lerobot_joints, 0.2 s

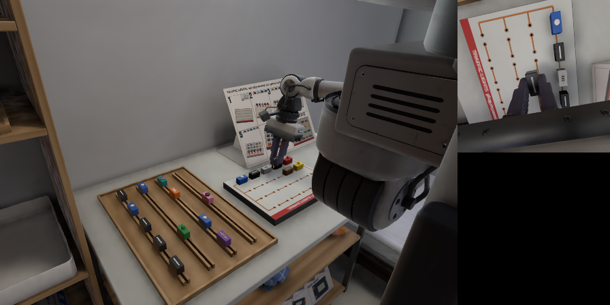R joints 92 95 -93 106 -74 84 -80, 619 -262 109, -1 20 -98, 100 5 0, 17. Torso joints 599. Base. Camera 96 345 522, 70 -56 -45, -61 -79 2
{"j1.pos": 91.9, "j2.pos": 94.9, "j3.pos": -92.5, "j4.pos": 106.1, "j5.pos": -74.5, "j6.pos": 83.8, "j7.pos": -79.8, "grip.pos": 15, "t1.pos": 598.9, "forward.pos": 0.0, "left.pos": 0.0, "turn_left.pos": 0.0}

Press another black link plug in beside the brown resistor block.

{"j1.pos": 91.5, "j2.pos": 92.6, "j3.pos": -95.4, "j4.pos": 103.1, "j5.pos": -77.1, "j6.pos": 81.7, "j7.pos": -80.2, "grip.pos": 0, "t1.pos": 598.9, "forward.pos": -0.2, "left.pos": -0.2, "turn_left.pos": 0.0}
